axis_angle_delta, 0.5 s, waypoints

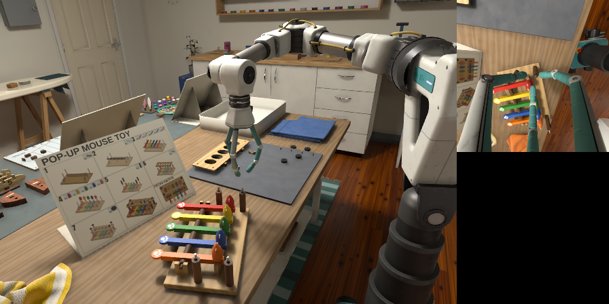R 481 -98 160, 0 4 -100, -78 63 3, 31, tips 0 -22 199, 19 12 199, -19 11 200. Base. Camera 313 690 612, 23 -87 -44, -97 -23 -4

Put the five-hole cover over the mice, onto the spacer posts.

position: 4.2 -13.0 -0.4; rotation: -0.09 -0.01 1.00 7.4; gripper: 8.7; thumb: 0.0 -3.0 0.0; index: 2.6 1.4 0.0; middle: -2.6 1.4 0.0
base: 0.0 0.1 0.0
